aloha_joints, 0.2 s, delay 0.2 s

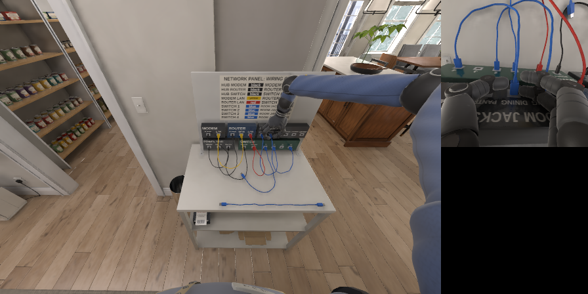R joints 100 40 -113 81 -69 10 40, 911 -341 196, 8 7 -99, -2 100 7, 18, tips 0 -21 159, 15 19 160, -15 19 160. Torso joints 851. Base. Head 0 42. Camera 142 -8 813, 74 0 -67, 0 -100 0
[1.744, 0.703, -1.970, 1.412, -1.201, 0.168, 0.706, 0.12, 0.000, -0.021, 0.159, 0.015, 0.019, 0.160, -0.015, 0.019, 0.160, 0.851, 0.000, 0.000, 0.000, 0.000, 0.734]

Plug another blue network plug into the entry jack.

[1.771, 0.772, -1.957, 1.541, -1.233, 0.121, 0.812, 0.15, 0.000, -0.024, 0.159, 0.015, 0.022, 0.160, -0.015, 0.022, 0.160, 0.850, 0.000, 0.000, 0.001, 0.002, 0.733]
